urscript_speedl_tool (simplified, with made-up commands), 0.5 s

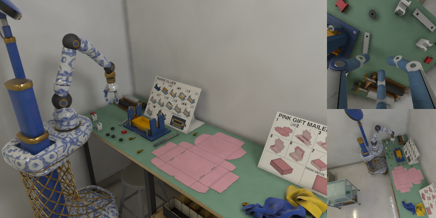R -387 763 1766, -2 100 2, -68 -3 73, 36, tips 0 -36 147, 18 10 146, -18 10 146. Base. Camera 915, -2 43 90, 100 6 0

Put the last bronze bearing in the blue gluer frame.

speedl(in_tool([0.149, 0.237, 0.103, 0.04, 0.00, 0.00]), a=5)
rq_move(190)
set_thumb([0.000, 0.000, 0.000])
set_index([0.000, 0.000, 0.000])
set_middle([0.000, 0.000, 0.000])
set_base([0.000, 0.000, 0.000])
